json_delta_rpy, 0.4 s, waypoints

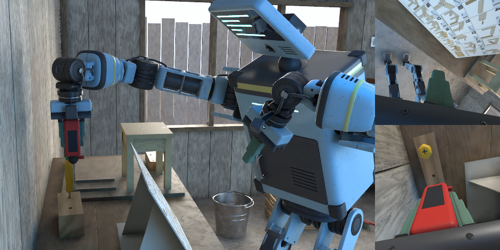R 630 -349 1074, -2 -1 -100, -90 43 2, 42. L 403 124 1098, 3 -51 -86, 0 -86 51, 0. Base. Camera 1236 833 1405, -65 -73 -21, -75 66 2

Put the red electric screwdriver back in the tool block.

{"right": {"position": {"x": 11.9, "y": -5.0, "z": -31.8}, "rotation": {"roll": 0.3, "pitch": -0.4, "yaw": -0.2}, "grip": 0.27}, "left": {"position": {"x": -0.2, "y": 0.2, "z": 0.0}, "rotation": {"roll": -0.2, "pitch": 0.8, "yaw": -0.1}}}
